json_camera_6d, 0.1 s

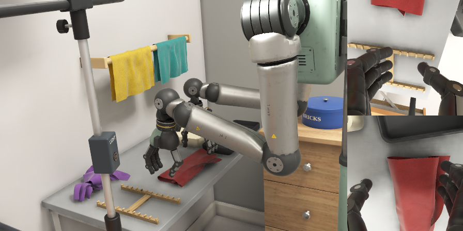R 97 120 1497, 10 95 30, 80 10 -59, 108, tips 0 -64 145, 23 62 147, 0 62 147, -23 62 147. L -31 171 1215, -5 92 39, 84 25 -48, 39, tips 0 29 145, 23 -28 146, 0 -28 146, -23 -28 147. Base. Camera 1393, -9 -95 -31
{"right": {"position": [0.097, 0.120, 1.497], "rotation": [0.595, -0.295, 0.747, 0.797, 0.104, -0.594], "gripper": 0.108, "thumb": [0.000, -0.064, 0.145], "index": [0.023, 0.062, 0.147], "middle": [0.000, 0.062, 0.147], "ring": [-0.023, 0.062, 0.147]}, "left": {"position": [-0.031, 0.171, 1.215], "rotation": [0.536, -0.307, 0.786, 0.842, 0.253, -0.476], "gripper": 0.039, "thumb": [0.000, 0.029, 0.145], "index": [0.023, -0.028, 0.146], "middle": [0.000, -0.028, 0.146], "ring": [-0.023, -0.028, 0.147]}, "base": [0.000, 0.000, 0.000]}

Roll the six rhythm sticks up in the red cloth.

{"right": {"position": [0.095, 0.120, 1.493], "rotation": [0.589, -0.294, 0.753, 0.804, 0.119, -0.582], "gripper": 0.109, "thumb": [0.000, -0.064, 0.145], "index": [0.023, 0.062, 0.147], "middle": [0.000, 0.062, 0.147], "ring": [-0.023, 0.062, 0.147]}, "left": {"position": [-0.031, 0.171, 1.215], "rotation": [0.536, -0.307, 0.786, 0.842, 0.253, -0.476], "gripper": 0.039, "thumb": [0.000, 0.029, 0.145], "index": [0.023, -0.028, 0.146], "middle": [0.000, -0.028, 0.146], "ring": [-0.023, -0.028, 0.146]}, "base": [0.000, 0.000, 0.000]}
